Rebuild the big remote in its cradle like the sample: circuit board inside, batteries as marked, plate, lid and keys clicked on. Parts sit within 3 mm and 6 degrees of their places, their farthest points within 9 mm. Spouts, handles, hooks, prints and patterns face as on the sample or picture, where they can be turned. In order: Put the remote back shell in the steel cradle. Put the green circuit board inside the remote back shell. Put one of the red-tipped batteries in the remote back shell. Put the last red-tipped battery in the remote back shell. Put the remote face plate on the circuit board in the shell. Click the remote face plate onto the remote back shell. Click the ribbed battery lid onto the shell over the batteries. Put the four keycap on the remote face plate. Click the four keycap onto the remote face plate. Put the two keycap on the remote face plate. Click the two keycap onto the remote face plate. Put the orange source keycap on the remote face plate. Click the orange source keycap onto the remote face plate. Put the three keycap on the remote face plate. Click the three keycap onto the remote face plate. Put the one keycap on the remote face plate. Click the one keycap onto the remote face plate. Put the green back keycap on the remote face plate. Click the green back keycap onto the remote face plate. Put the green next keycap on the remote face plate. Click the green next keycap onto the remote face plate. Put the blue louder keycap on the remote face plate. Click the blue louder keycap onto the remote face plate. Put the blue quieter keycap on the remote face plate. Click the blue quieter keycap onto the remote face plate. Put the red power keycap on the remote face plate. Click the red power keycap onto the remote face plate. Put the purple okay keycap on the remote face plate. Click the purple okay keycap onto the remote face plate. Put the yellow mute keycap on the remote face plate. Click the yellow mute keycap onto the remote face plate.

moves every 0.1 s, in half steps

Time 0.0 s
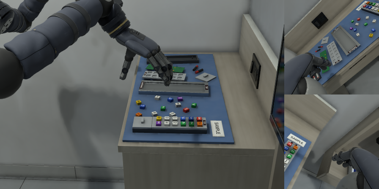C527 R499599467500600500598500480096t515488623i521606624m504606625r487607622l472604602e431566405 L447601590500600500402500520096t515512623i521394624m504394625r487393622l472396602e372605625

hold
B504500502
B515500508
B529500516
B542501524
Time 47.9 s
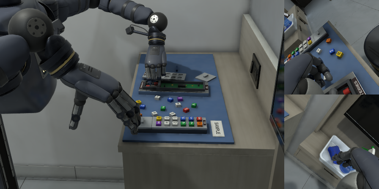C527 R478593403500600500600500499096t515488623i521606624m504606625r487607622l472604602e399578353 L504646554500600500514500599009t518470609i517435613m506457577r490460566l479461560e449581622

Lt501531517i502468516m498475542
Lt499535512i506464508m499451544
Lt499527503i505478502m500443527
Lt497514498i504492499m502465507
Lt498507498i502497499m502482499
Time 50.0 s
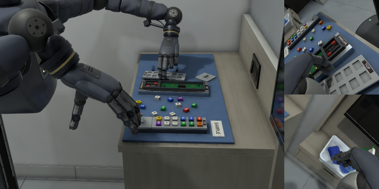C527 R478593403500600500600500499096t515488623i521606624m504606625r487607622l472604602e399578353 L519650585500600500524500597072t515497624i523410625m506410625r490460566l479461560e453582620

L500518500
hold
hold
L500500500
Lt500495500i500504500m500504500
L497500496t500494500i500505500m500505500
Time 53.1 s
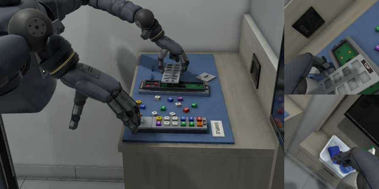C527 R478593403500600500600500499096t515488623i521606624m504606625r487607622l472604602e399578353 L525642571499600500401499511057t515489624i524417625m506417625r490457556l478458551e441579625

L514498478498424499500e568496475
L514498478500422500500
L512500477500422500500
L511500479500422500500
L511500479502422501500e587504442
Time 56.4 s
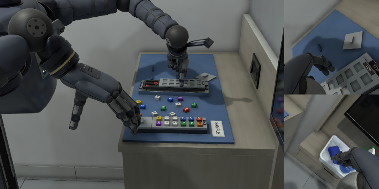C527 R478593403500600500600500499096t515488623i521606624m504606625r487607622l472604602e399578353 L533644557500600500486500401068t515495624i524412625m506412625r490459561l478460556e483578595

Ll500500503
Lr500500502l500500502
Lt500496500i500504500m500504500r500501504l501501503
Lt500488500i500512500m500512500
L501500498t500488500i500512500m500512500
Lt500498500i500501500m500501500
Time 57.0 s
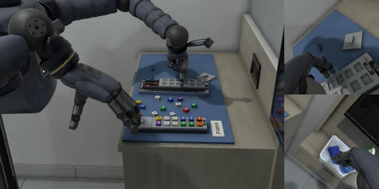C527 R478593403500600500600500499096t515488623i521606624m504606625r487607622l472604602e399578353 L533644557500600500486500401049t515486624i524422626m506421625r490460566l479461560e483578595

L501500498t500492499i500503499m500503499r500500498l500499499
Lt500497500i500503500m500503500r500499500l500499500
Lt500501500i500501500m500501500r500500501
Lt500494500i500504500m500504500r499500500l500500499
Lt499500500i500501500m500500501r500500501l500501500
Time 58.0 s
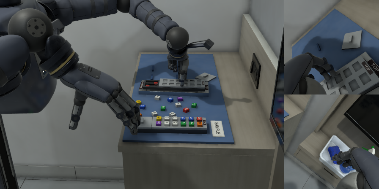C527 R478593403500600500600500499096t515488623i521606624m504606625r487607622l472604602e399578353 L533645557501600500487500401040t515480624i524425625m506425625r490460566l478461560e483579595

L498536499499498502500t500502500
L499542497t501503501l501500500
L499548497
L500550500t501504501i500499501
L500546500500500504500
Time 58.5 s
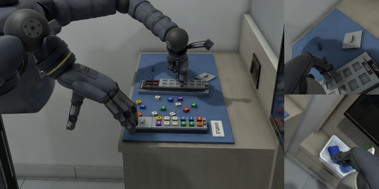C527 R477593403501600500600499500096t515488623i521606624m504606625r487607622l472604602e399578353 L533645557502600500488501401040t514479624i523425625m506424624r490460567l479461560e484580594

L499524502500502504500t502505502
L500504504t502506502e498490504
L500498504498502504500m501502501
L499498502t502506501
L498498499t500499499
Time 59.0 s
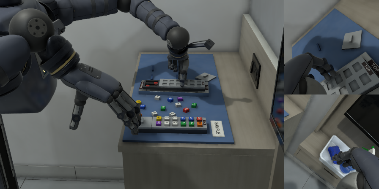C527 R478593403500600500600500499096t515488623i521606624m504606625r487607622l472604602e399578353 L533645557500600500487500401045t516485626i524424626m507425626r490460567l479461560e483579595

hold
Lt499497499m499499499
hold
hold
Lt500503501i500496501m500504498
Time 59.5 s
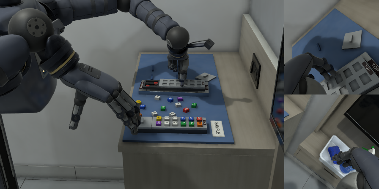C527 R478593403500600500600500499096t515488623i521606624m504606625r487607622l472604602e399578353 L533645557500600500487500401043t515482624i524424626m506425625r490460567l479461560e483578595

Lt499512501i497486501m499519487
Lt500522500i495478500m499527471
Lt500524498i494480498m500525457
Lt500518497i494485496m501513469
Lt500510498m501504484
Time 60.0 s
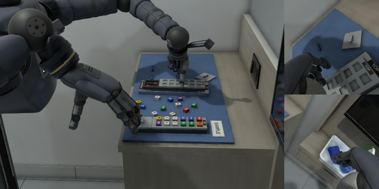C527 R478593403500600500600500499096t515488623i521606624m504606625r487607622l472604602e399578353 L533645557500600500487500401068t515510623i516397624m506457580r490460567l479461560e483578595

Lm501501494
Lm500499495
hold
hold
L504500505500508500500t500498501i500506502
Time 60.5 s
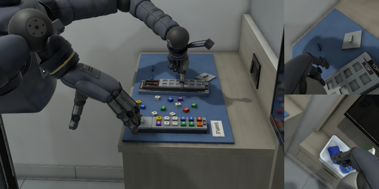C527 R478593403500600500600500499096t515488623i521606624m504606625r487607622l472604602e399578353 L533645557500600500486500401072t515512623i515395623m506456574r490460567l479461560e483578595

L508500506500518500500t500489502i500517500
L512500511501526498500t500488502i500517497
L515500515503532499500t500487501i500513492
L519498519502540501500i501512484
L521500520500544500500i501511487
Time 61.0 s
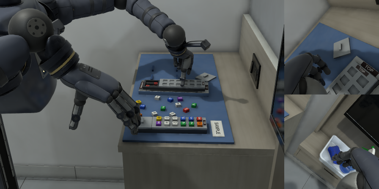C527 R478593403500600500600500499096t515488623i521606624m504606625r487607622l472604602e399578353 L537644561500600501457501410042t515496626i516421612m506456574r490460567l479461560e480577599

L521500520501546498500t500499497i501510492
L521500520501546498500t500495492i501509498e470488531
L521498520501544498500t501489484i502511500
L523500521501544498500t501489484i501505500
L523500521500546500500t501490489i501504500
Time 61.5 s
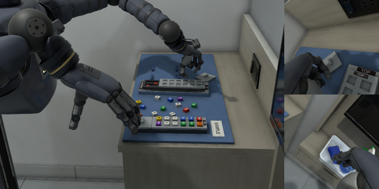C527 R478593403500600500600500499096t515488623i521606624m504606625r487607622l472604602e400579353 L543645566501600502424502436024t516484609i518434608m506456574r490460567l479461560e472575607

L520500522500546500500t501491496i500502500
L520500522499546497500t501489499
L521500520499544497500t500498500i500502499r500500499e470494522
L523500521501544498500t500498499i501505498m500500498r500500498l500500498
L523498521501546498500t501498500i499500500m501500500r500500499l500501500
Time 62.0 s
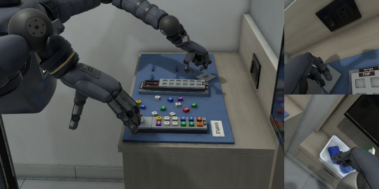C527 R478593403500600500600500499096t515488623i521606624m504606625r487607622l472604602e400578353 L549645572502600501404503473013t517475606i518438607m506456573r490460565l479461559e464575614

L521500520498546499500t500496500i499499501m500500501l500500501
L521500520498546499500t500497500m500500501r500500501l500500501
L521500520500546500500t500497498i501503498m500500499r500500499l500500499
L520500522501546498500t500498500i500499500m499500500r500500501l501500500
L523502521501546498500i500499500m500500501
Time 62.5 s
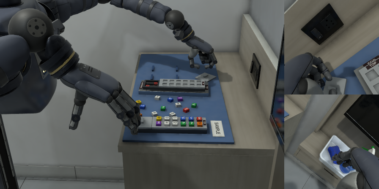C527 R478593403500600500600500499096t515488623i521606624m504606625r487607622l472604602e400578353 L555645578503600500401503516009t517470606i518437607m506456574r490460566l479461559e460575616

L523506521501546498500m500500501r500500501
L520512518499546497500
L516518517498546499500
L511522513500546500500
L510526507501546498500
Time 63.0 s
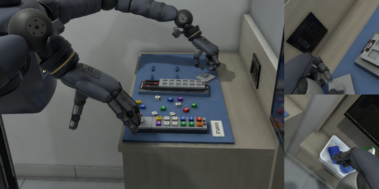C527 R478593403500600500600500499096t515488623i521606624m504606625r487607622l472604602e400578353 L560649582503600498417504555009t517470607i518436608m506456575r490460566l479461560e464581614

L505526503499540497500
L502522501498534499500e521522482
L499520502500520500500
L500520500501508498500
L500514500
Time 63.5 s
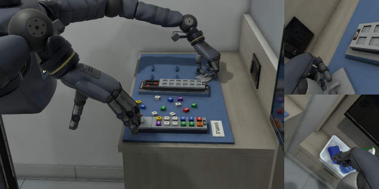C527 R478593403500600500600500499096t515488623i521606624m504606625r487607622l472604602e400579353 L560655582504600496430505571009t517470607i518436608m506456575r490460566l479461560e468587610

hold
hold
hold
L497504501t500495500i500505500
L496508500
Li500505500
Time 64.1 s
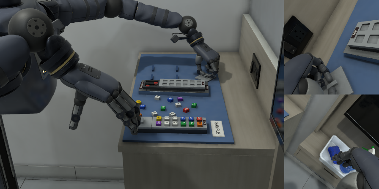C527 R478593403500600500600500499096t515488623i521606624m504606625r487607622l472604602e400579353 L560656582504600496430505571003t517466606i518440608m506457574r490460566l479461560e468588610

Li501505500
Li501505500
Lt501498500i501505500
Lt501498500i499500500
Lt501500499i500501499r500500499
Lt501498498i501504498m500500498r500500498l500500498
L500498500t500496497i501506496m500500497r500500497l500500497
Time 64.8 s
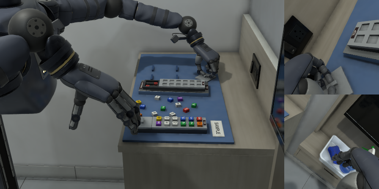C527 R478593403500600500600500499096t515488623i521606624m504606625r487607622l472604602e400579353 L560656582504600496430505571000t518464606i519445607m506456573r490460565l479461559e468588610

L498478499500496500500t500496498i501506497m500500497r500500497
L494454499500490500500t500494498i501506497m500500497r500500497l501500497
L471440491500482500500m500500497r500500497
L443442479500474500500m500500497r500500497l501499498
L418464470500470500500m500500497r500500497l500500498e424456548
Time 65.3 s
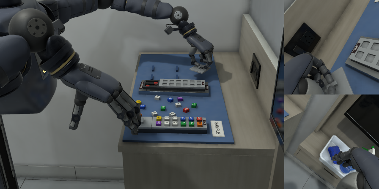C527 R478593403500600500600500499096t515488623i521606624m504606625r487607622l472604602e400579353 L551644579504600498419505559000t517464606i519445608m506456568r490460560l479460555e459581617

L403488464500468500500e420468544
L397500459497468501500m500500497r500499497l500500498e420486535
L397500459497468501500e430498526
L397500459499468502500m500500497l500499498e434502522
L399500460499468502500
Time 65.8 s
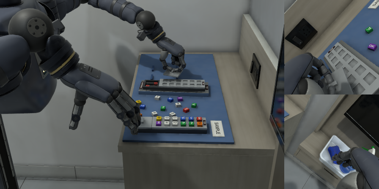C527 R478593403500600500600500499096t515488623i521606624m504606625r487607622l472604602e399578353 L524644569505600498406505533000t517464606i519445608m506456564r490459557l479460552e438577626

L401502461500470500500m500499498r500499499l500499499
L408504464500472500500
L433512473499478502500
L459520483499488502500r499498499l500499499
L481518492
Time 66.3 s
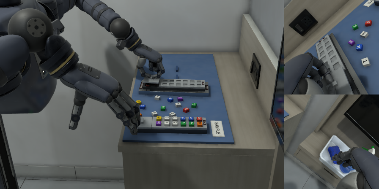C527 R478593403500600500600500499096t515488623i521606624m504606625r487607622l472604602e399578353 L505647562505600499401505514000t517464606i519445608m506455563r490457556l478459551e430579628

hold
hold
hold
L501502498500494500500
L503504499500488500500
L501510498
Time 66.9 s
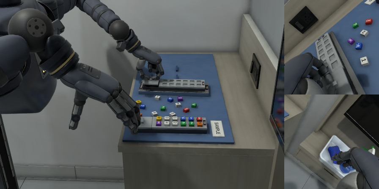C527 R478593403500600500600500499096t515488623i521606624m504606625r487607622l472604602e399578353 L505647562505600499401505510000t517464606i519445608m506455563r490457556l478458550e431579628

L500516500
L500512500
hold
hold
L498508499500498500500
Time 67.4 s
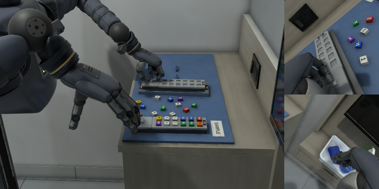C527 R478593403500600500600500499096t515488623i521606624m504606625r487607622l472604602e399578353 L505649562505600499401505509000t517464606i519445608m506455563r490457556l478458550e432580627

L498514499
L497522501500498500500
L497530501
L497536501501498503500
L497540501
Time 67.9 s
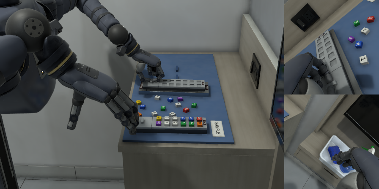C527 R477593403500600500600500500096t515488623i521606624m504606625r487607622l472604602e399578353 L505650562508600499401508507000t517464604i519444606m506455563r490457556l478458550e432580627

L497540501500498504500
L499536502
L500518500501502507500
L502500501502504505500
L500496500
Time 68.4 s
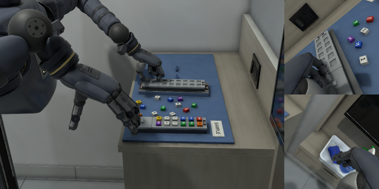C527 R478594403500600500600500499096t515488623i521606624m504606625r487607622l472604602e399578353 L505650562505600499400506508000t517464605i519445607m506455563r490457556l478458550e432580627

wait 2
L500500500
Lt501496498i501505498
Lt500499499i500502499
L500498500t500501500i500499500
Lt500502500i500498500
L500496500t500504502i500496500
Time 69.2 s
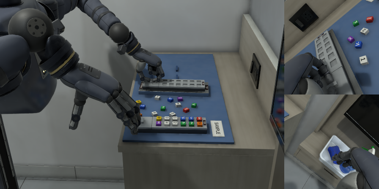C527 R478593403500600500600500499096t515488623i521606624m504606625r487607622l472604602e399578353 L505649562505600500400505508001t517465606i519444608m506455563r490457556l478458550e432580627

L500482491500496500500t500505501i499496500
L501468473500492500500t500505501i499492500m500501505r500502504l501501503
L502474437499484502500t501502499i499494500m500502507r500501504l500501503e581492480
L503488406499478502500m500502507r500502507l501502506e634492453
L504496391502474501500m500500506r500500504l500501503e659506426
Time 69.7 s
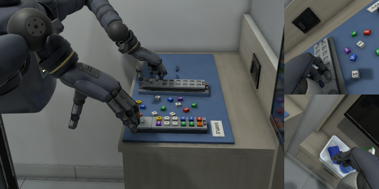C527 R478593403500600500600500499096t515488623i521606624m504606625r487607622l472604602e399578353 L505644549505600499400505497009t517471606i518435608m506457570r490459560l478460554e448579622

L502500386502474501500m500499504r500500503e661516402
L499500386500474500500m500499503r500500502l500500502e648516384
L499502391500474500500r500500502
L501520401499474502500r500500502
L501542417499476502500l501500502
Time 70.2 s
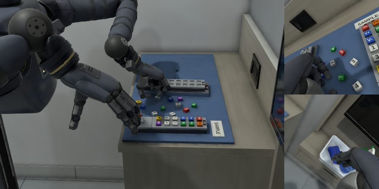C527 R478593403500600500600500499096t515488623i521606624m504606625r487607622l472604602e399578353 L506646520504600501404504473010t518471606i518435608m506457574r490459565l478461558e484585593

L501552451500482500500r500501501e538540429
L500550484500490500500
L498530499r500501501
L499510502
hold
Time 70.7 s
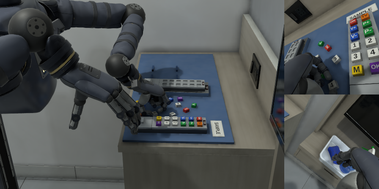C527 R478593403500600500600500499096t515488623i521606624m504606625r487607622l472604602e399578353 L506655514504600501407504464010t518471606i518435608m506457574r490460566l479461559e489592582

hold
L500500500500498500500t500495500i501505500
hold
Li501505500
Li500505500
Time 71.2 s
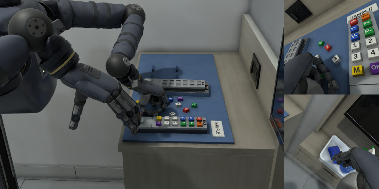C527 R478593403500600500600500499096t515488623i521606624m504606625r487607622l472604602e399578353 L506656514503600501407504463003t518466606i519440608m506456574r490460566l479461559e489592582

Lt500503500i500501499
L502500501t500500499i500503498m500500499r500500499l500500499
Lt500498498m500500497r500500497l500500497
L499496502t500497499i500504499
L499476502500502500500t501496498i501505498m500500497r500500497
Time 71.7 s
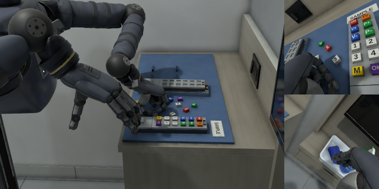C527 R478593403500600500600500499096t515488623i521606624m504606625r487607622l472604602e399578353 L506655514503600501407504463003t518467606i518441608m507456572r490460564l478461557e489592583

L502456505500508500500i501506497m500500497r500500497l501499498
L511444526500518500500t500495498i501507497m500500497l501499498
L524444553500526500500t500494497m500500497r500500497l501499498e456444583
L533464579500530500500e428450609
L536488594499530502500m500500497r500499497l500500498e407468611
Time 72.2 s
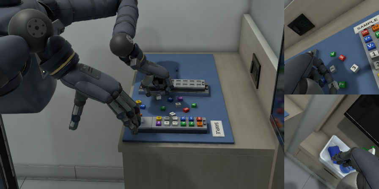C527 R478593403500600500600500499096t515488623i521606624m504606625r487607622l472604602e399578353 L510643524504600501402504481003t518467607i518442608m507456567r490460560l479459554e480581599

L540498599499530502500e395480603
L540500599500530500500m500500497r500499498l500500498e397484583
L539502596501530498500
L537504588499528497500
L529512565498520499500m500499499r500499499l500499499
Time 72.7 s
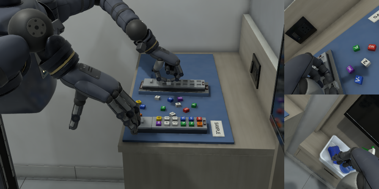C527 R478593403500600500600500499096t515488623i521606624m504606625r487607622l472604602e399578353 L521643550503600500400503508003t518467607i518442608m507456564r490459557l479459552e454578620

L518520539500510500500
L507516517
L501506503500502500500r499499499
hold
L500500500
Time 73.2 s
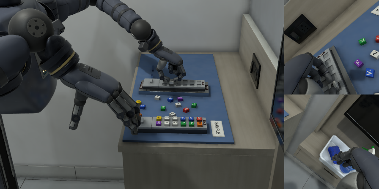C527 R478593403500600500600500499096t515488623i521606624m504606625r487607622l472604602e399578353 L523646555503600499401503513004t518467607i518442608m507455563r490458556l478458551e450578622

hold
L500504500500502500500
L499508497500506500500
L499512497
L498512499
